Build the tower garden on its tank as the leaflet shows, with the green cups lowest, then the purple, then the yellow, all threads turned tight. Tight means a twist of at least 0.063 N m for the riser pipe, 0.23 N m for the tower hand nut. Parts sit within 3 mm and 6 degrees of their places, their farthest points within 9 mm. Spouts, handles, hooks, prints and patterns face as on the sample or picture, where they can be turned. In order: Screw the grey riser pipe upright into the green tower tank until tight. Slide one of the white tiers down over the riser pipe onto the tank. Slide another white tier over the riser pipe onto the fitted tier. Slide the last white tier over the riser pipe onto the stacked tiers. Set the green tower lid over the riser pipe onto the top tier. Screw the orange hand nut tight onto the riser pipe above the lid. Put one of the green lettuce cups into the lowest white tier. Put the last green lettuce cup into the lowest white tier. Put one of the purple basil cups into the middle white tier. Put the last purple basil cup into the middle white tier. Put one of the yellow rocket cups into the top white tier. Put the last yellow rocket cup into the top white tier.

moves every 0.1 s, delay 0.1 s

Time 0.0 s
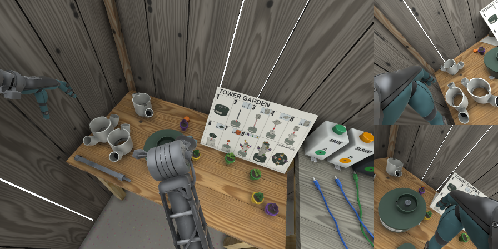C552 R499637318500600499537501593096t515488623i521606624m504606625r487607622e520624217 L392620360501600500463500407096t515512623i521394624m504394625r487393622e351620268

hold
L500507496
L501518491
L502528485
L502535481
L502539480
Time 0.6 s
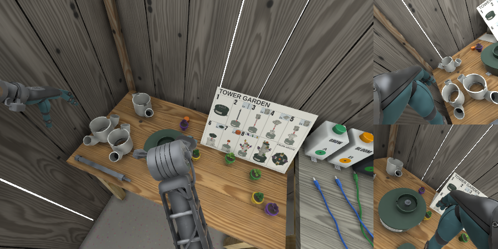C552 R499637318500600499537501593096t515488623i521606624m504606625r487607622e520624217 L392629355501600500463500407096t515512623i521394624m504394625r487393622e351622261

L502540480
L502535482
L501527485
L500516491
L500507497
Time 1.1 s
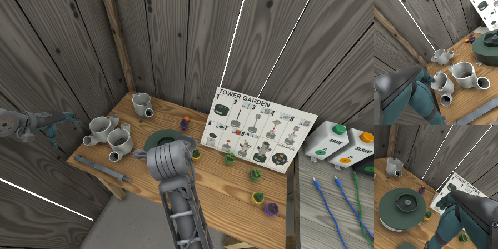C552 R499637318500600499537501593096t515488623i521606624m504606625r487607622e520624217 L391648345501600500463501407096t515512623i521394624m504394625r487393622e350623241

hold
hold
hold
B504500494
B513500479
B523500461
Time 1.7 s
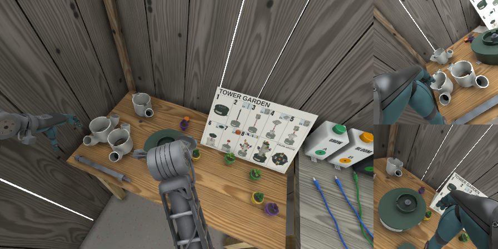C552 R501637318500600499539501592096t515488623i521606624m504606625r487607622e521624217 L392649346501600500462500407096t515512623i521394624m504394625r487393622e352623245

B529501450
B529502451
L500500499 B523503461
B512502479
hold
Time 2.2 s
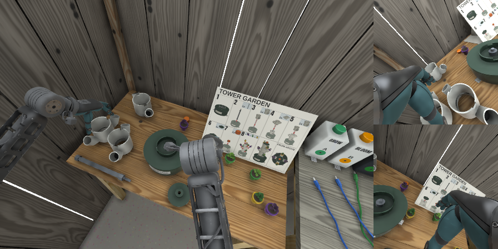C552 R522636320500600500553500585096t515488623i521606624m504606625r487607622e525624216 L420648365501600500448500415096t515512623i521394624m504394625r487393622e362623270

hold
hold
hold
hold
hold
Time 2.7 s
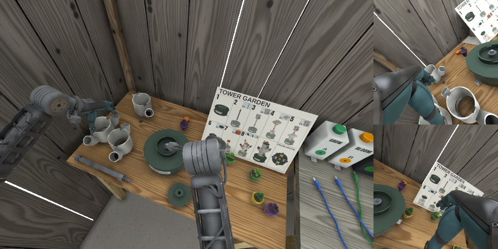C552 R522637319500600499553501585096t515488623i521606624m504606625r487607622e525624216 L420648365501600500448500415096t515512623i521394624m504394625r487393622e362623269

L500509486500499500500t500498501i500502501m500502500r500502500
L501520471500498500500t500489501i500512501m500512500r500512500
L501528460500498500500t500489501m500512500r500512500
L501532458500497500500t500487500i500512500m500512500r500512500
L501535459500497500500t500488500i500511500m500512500r500512500e498481455
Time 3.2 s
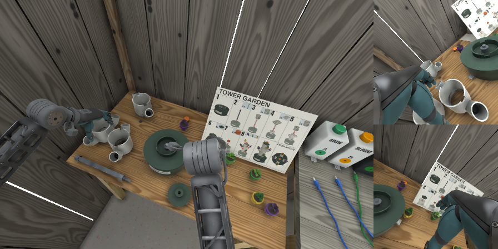C552 R522637319500600499553501585096t515488623i521606624m504606625r487607622e525624216 L416656354501600500450500414083t515503624i521405626m504404625r488403622e359620256

L502538461500497500500t500487500i500512500m500512500r500512500e493478461
L500543466500497501500t500493500i500511500m500512500r500512500e492481472
L501546473500497500500t500495500i500504500m500505500r500505500e499488481
L501542483500498500500t500497500i500504500m500505500r500504500e502495492
L501534491t500496500i500502500m500502500e497499501
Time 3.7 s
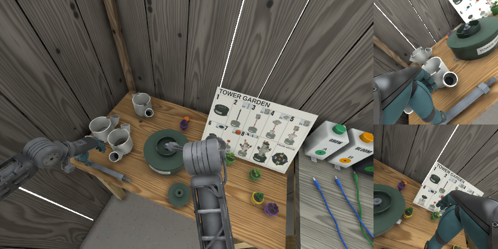C552 R522637319500600499553501585096t515488623i521606624m504606625r487607622e525624216 L410678336500600500455500411053t515489624i521420626m504420625r488420622e352611239

L500519497500499500500t500501500i500501500m500501500e495500504
L499506500t500492499i500505499m500503499
Lt500499500i500501500m500501500
Lt500491499i500504499m500503499
L500501500t500496500i500504500m500504500r500505500
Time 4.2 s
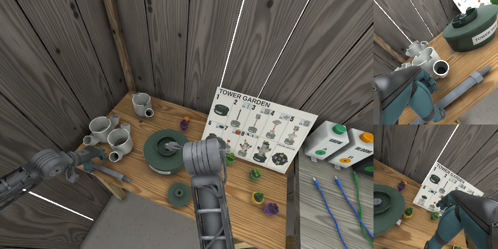C552 R522637319500600499553501585096t515488623i521606624m504606625r487607622e525624216 L410687333500600500456500410043t515482624i521425625m504423625r488421622e351611240

L500508499
L501516499t500498501i500503501m500504501r500505500
L501517500t500497500i500504500m500504500r500505500
L500514500i500504500m500505500r500505500
L500508499t500496500i500505500m500505500r500505500
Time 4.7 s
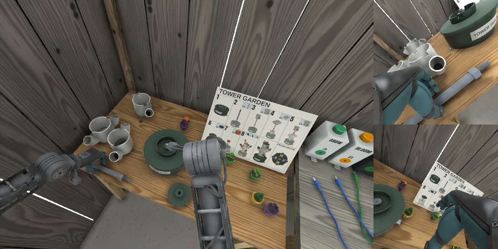C552 R522637319500600499553501585096t515488623i521606624m504606625r487607622e525624216 L410693333500600500456500410033t515477624i521430625m504429625r488428622e353612240

Li500504500m500504500r500505500
Lt499497500i500505500m500505500r500505500
Lt499496500i500505500m500505500r500505500
Lt500496500i500505500m500505500r500505500
Lt500496500i500505500m500505500r500505500
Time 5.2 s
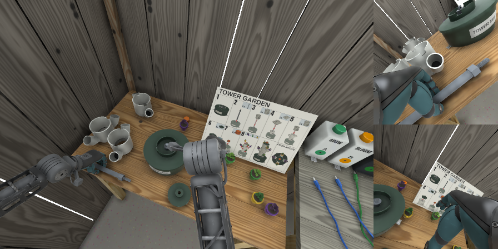C552 R522637319500600499553501585096t515488623i521606624m504606625r487607622e525624216 L410695333500600500456500410019t515472624i521438625m504437625r488436622e353613240

Lt500501500i500501500m500505500r500505500
Lm500502500r500505500
Lt501487497i500507498m500502499r500505500
Lt503474492i499514495m500504497
Lt504467487i499518493m500507496r500505498
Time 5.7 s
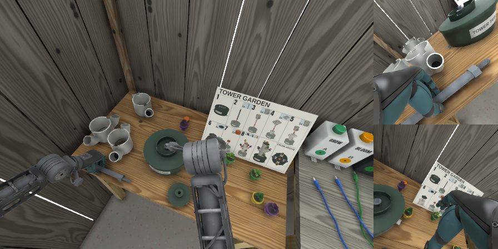C552 R522637319500600499553501585096t515488623i521606624m504606625r487607622e525624216 L410695333500600500456500410017t515472624i521440625m504441626r487443622e353613240

Lt503469487r501506497
Li499519492m500508496
Li499520492m501508497
Lr500504498
hold
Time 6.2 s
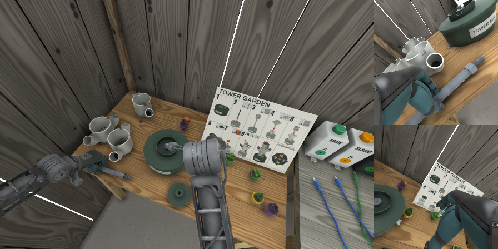C552 R522637319500600499553501585096t515488623i521606624m504606625r487607622e525624216 L410695333500600500456500410013t516469624i519440625m504441625r488444621e353613240

L500497500
L500483501500499498500
L502468501500499495500t500470488r501503499
L509458504501498490500
L518455507503496485500
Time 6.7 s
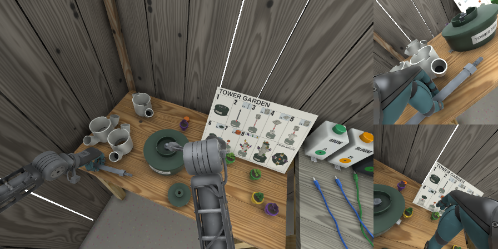C552 R522637319500600499553501585096t515488623i521606624m504606625r487607622e525624216 L410687333504600499457501410013t517469624i519439626m504441625r487445621e351611240

L525457510503496482500
L527462511503496481500
L527465513504497481500
L527467514504497481500
L528469515503497481500
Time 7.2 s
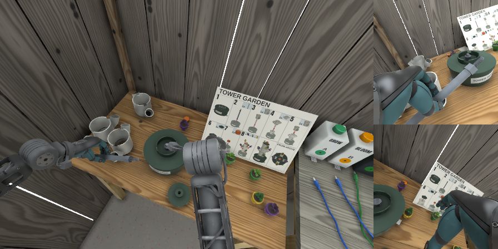C552 R522637319500600499553501585096t515488623i521606624m504606625r487607622e525624216 L427663334539592495466510406013t516469624i519440626m504441625r488444621e348609241

L528471515504497481500
L528473516504498481500t499470488
L528474516504498481500
L527474517504498481500
L528475518503499481500
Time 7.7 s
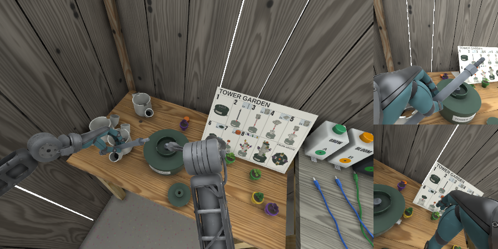C552 R522637319500600499553501585096t515488623i521606624m504606625r487607622e525624216 L444648337566575493474515405014t515469624i519440626m504441625r488444621e352613244

L527477519503499482500
L527478520504499481500
L527479520504499481500
L527480521503500481500
L528482523503500481500
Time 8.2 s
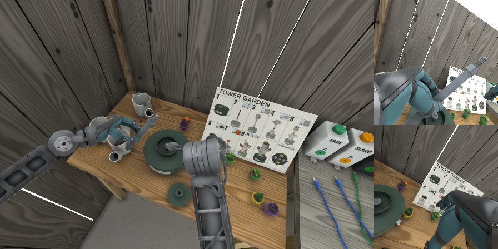C552 R522637319500600499553501585096t515488623i521606624m504606625r487607622e525624216 L462635341588546492482517403014t515469624i519440626m504441625r488444622e358619252

L528485525503500481500e504510532
L526493525503500482500e511511530
L523502525503500483500e528513523
L517511519502500485500e544513510
L510518511502501487500e551509500
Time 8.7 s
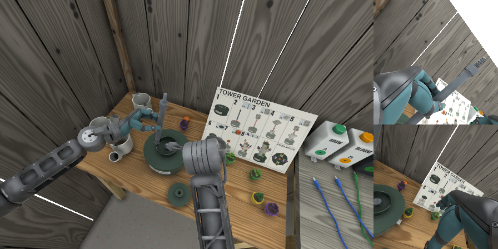C552 R522637319500600499553501585096t515488623i521606624m504606625r487607622e525624216 L480629349599513490487516402014t515469624i519440626m504441625r488444622e370625264

L503516504501500491500e537504498
hold
L499501500
hold
hold
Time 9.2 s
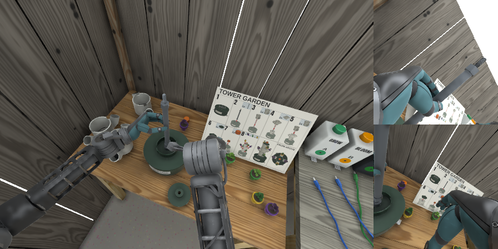C552 R522637319500600499553501585096t515488623i521606624m504606625r487607622e525624216 L484634351599500489489514402014t515469624i519440626m504441625r488444622e384628259

hold
L498503502
L497507503499500499500t499470487e496500504
L498508502e494500504
L498507501500502500500e492500505
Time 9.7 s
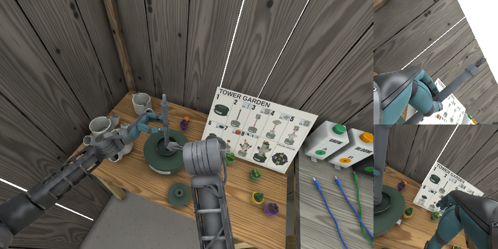C552 R522636319500600499553501585096t515488623i521606624m504606625r487607622e525624216 L484636352599499489489513401014t515469624i519440625m504441625r488444622e383628261

L500504501500508500500e476500518
L500503502500515500500e465498530
L499503503499519501500e473497534
L500503503499520501500
L501504502500520501500
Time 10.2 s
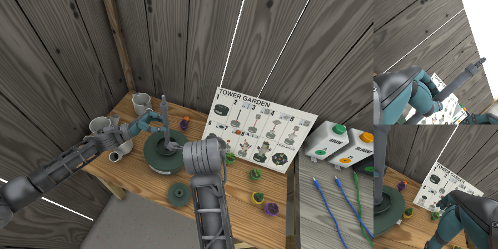C552 R522637319500600499553500585096t515488623i521606624m504606625r487607622e525624216 L484636353596499471471514405013t515469624i519440626m504441625r488444622e377627274

L500504502500520501500
L500504502499520501500
L501504501499519501500
L501504500500512501500
hold
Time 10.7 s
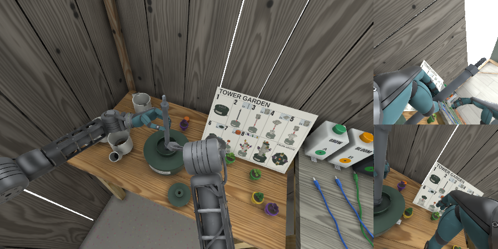C552 R522637319500600499553500585096t515488623i521606624m504606625r487607622e525624216 L484636353579499439439513422013t515469624i519440626m505441625r488444622e379624294

L499504498
hold
hold
L498503499
L497501499
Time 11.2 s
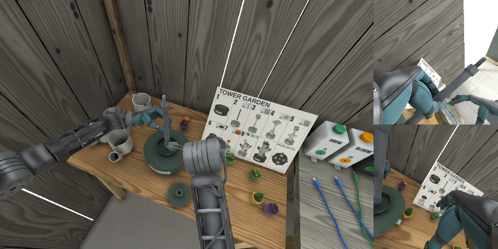C552 R522637319500600499553501585096t515488623i521606624m504606625r487607622e525624216 L484636353577499436436514424013t515469624i519440626m505441625r488444622e380623295

hold
hold
hold
L501502500499500501500t498470488
L501503500499500502500
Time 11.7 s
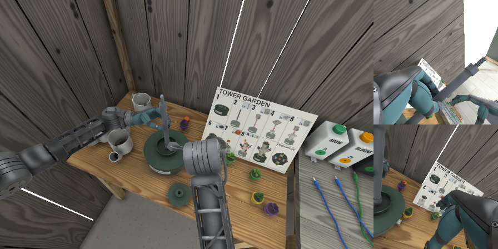C552 R522636319500600499553501585096t515488623i521606624m504606625r487607622e525624216 L484636353577499436436513424014t515469624i519440626m505441625r488444622e379623296

L500504500
L500503500500502502500
L501503501500509501500
L502503502500516501500
L503503502500519501500
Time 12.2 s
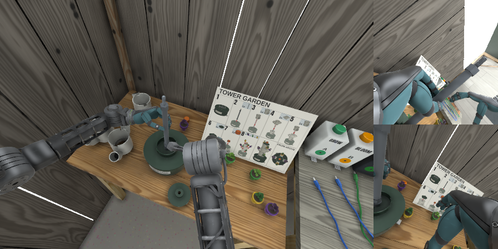C552 R522636319500600499553500585096t515488623i521606624m504606625r487607622e525624216 L484637353568501427427512433014t514470624i519440625m505441625r488444622e382621302

L503503502500519501500
L503504502500520501500
L504504501500520501500
L504504501500520501500
L503504501500519501500
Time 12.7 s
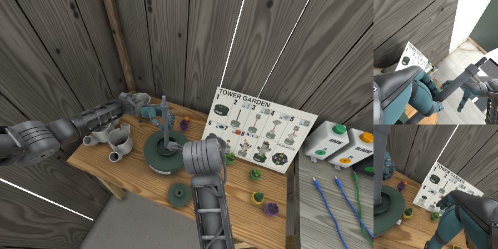C552 R522637319500600499553500585096t515488623i521606624m504606625r487607622e525624216 L485637353541501409409512459014t515470624i519440625m505441625r488444622e394614316

L502503500500512501500
hold
hold
hold
L498504498496500505500t498476491i501515494m500505498r500502499
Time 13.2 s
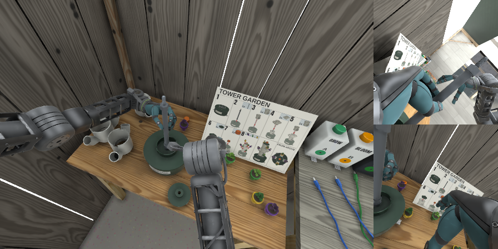C552 R522637319500600499553501585096t515488623i521606624m504606625r487607622e525624216 L485637353528501404405512472014t515470625i519441625m505442625r488444621e406607324

L496504497492500509500t499492498i501505499m500502500r500501500
L494504496494497507500t500501500i499499500m500499500r500499500
L490504494497493503500t501504500i498497500m500498499r500499499
L485504489499491502500t501506500i499496499m500497499r500498499
L482504485499491501500t501510500i500490499m500490498r500489498e469514470
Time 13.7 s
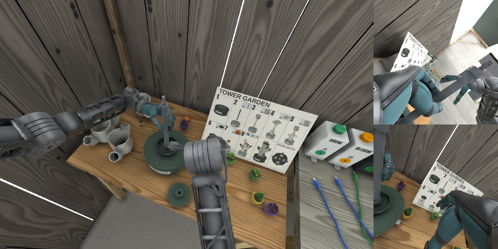C552 R522636319500600499553500585096t515488623i521606624m504606625r487607622e525624216 L483637353534500406406501466022t515472624i519434627m505435627r487436623e398610321

L489504480499492501500t500506500i501493498m500493498r501491497
L500504476499492501500i502499498m500498497r501495497
L511503473499492501500i502505498m499505497r501502498
L517503473498492500500i501508499m499508498r500506499
L521501481499492500500t500499500i500508499m500504500r500506500
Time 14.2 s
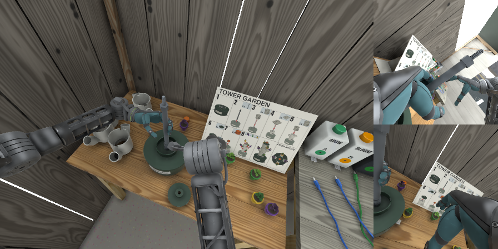C552 R522637319500600499553501585096t515488623i521606624m504606625r487607622e525624216 L481638344549500413413500451042t515479624i522420625m504425624r488423620e382618309

L527500489500492500500i500510500r500504501
L530500510500491500500i500509500m500501501
L528500530500491500500
L511499533500491500500i500501501
L491499523500491500500i500497501
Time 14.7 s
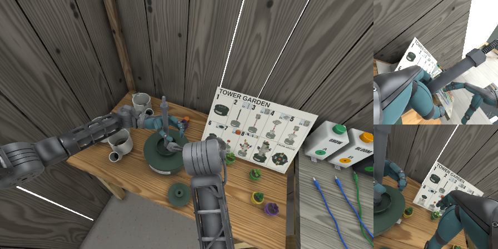C552 R522637319500600499553501585096t515488623i521606624m504606625r487607622e525624216 L496638345562500422422500438034t515479624i522432624m504428625r488427621e386621303

L478501515500491500500
L475500514500491500500
L473499511500491500500t500496499e484500490
L473499504500491500500t500494499
L476499484500492500500t500492499
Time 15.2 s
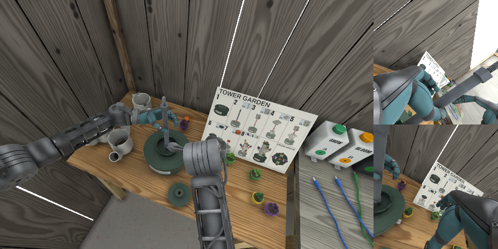C552 R522637319500600499553501585096t515488623i521606624m504606625r487607622e525624216 L488638355575500434434500425041t515484625i522429625m504428625r488427621e382621301

L483499467500492500500t501491499
L498500467500492500500t500497500
L513500479500492499500t500501501i499502500
L526501482500493499500i499508499m501508499r500505500
L532501482499493499500t500502500i500510499m501510499r500508499
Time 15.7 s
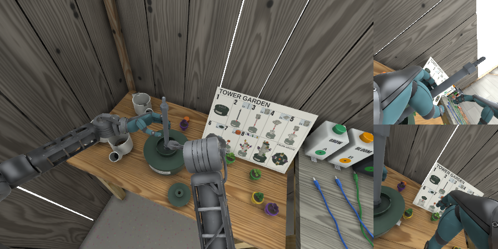C552 R522636320500600500553500585096t515488623i521606624m504606625r487607622e525624216 L484638345586500448448501414039t515478625i521422626m504425625r488423622e371624284

L530501492499492500500i500509499m500504500r500507499
L529500503500492500500i500511499m499500500
L521500522500492499500i500509499m500498500r500500501e520504512
L510500538500492499500i500506499r500498500
L492499534500491500500i500499500r500498500
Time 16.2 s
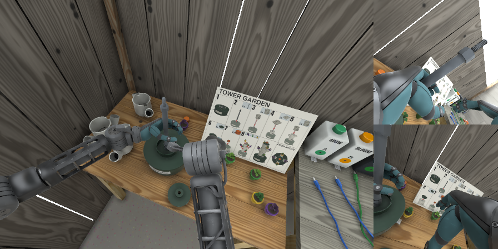C552 R522637318500600499553501585096t515488623i521606624m504606625r487607622e525624216 L497638346592499460460500408033t515478624i521433625m504428625r488429622e378627280

L480500516500491501500i500496501
L473501502500491501500i500495501
L471500499500491500500t500497500
L472499496500491500500t500496500
L476500492500492500500
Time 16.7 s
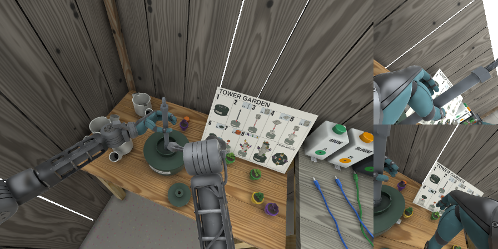C552 R522637319500600499553501585096t515488623i521606624m504606625r487607622e525624216 L488638356597500477477500403040t515483625i521429625m504428625r488428621e378627278

L487500487501492500500t500493500
L499500485501492500500t500491499
L505500489500495499500t500493499
L503499495t500499500
L500499500500500500500t500503500
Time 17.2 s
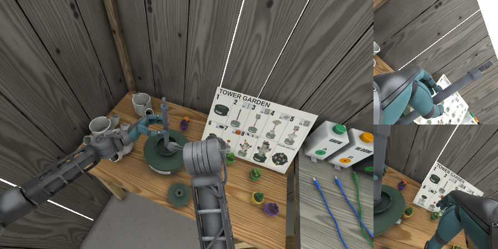C552 R522637319500600499553501585096t515488623i521606624m504606625r487607622e525624216 L483638352599500489489500401032t515475624i521428625m504428625r488428621e376627265

hold
Lt500496500i500505500m500505500r500505500
L500501499t500495500
Li500505500m500505500
Lt500496500i500505500m500505500r500505500
